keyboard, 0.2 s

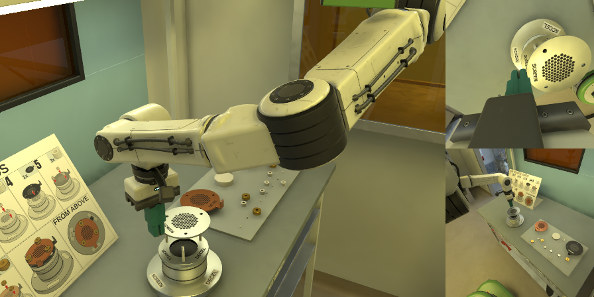R -136 537 703, 0 100 1, 80 -1 61, 3. Base. Camera 688, 0 45 89, 100 0 0

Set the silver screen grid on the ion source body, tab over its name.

> a4 f9 s7 e2 x3
